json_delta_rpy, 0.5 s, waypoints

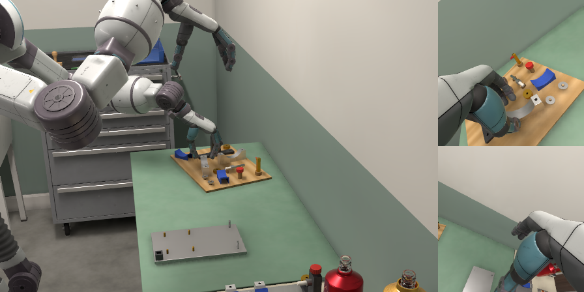R 700 -122 524, 0 0 -100, 100 0 0, 119, tips 21 -14 152, 30 130 154, 6 130 155. L 699 338 73, 0 1 -100, -100 -8 0, 39, tips 21 -28 153, 34 -88 154, 9 -87 154. Camera 699 -1644 892, 3 93 -37, 100 -3 -2

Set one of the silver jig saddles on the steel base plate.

{"right": {"position": {"x": 0.4, "y": -0.2, "z": -0.5}}, "left": {"position": {"x": 0.5, "y": 0.5, "z": -39.7}, "thumb": {"thumb_x": 0.1, "thumb_y": 0.4, "thumb_z": 0.1}, "index": {"index_x": 0.0, "index_y": -0.8, "index_z": 0.2}, "middle": {"middle_x": 0.0, "middle_y": -0.1, "middle_z": 0.0}}}
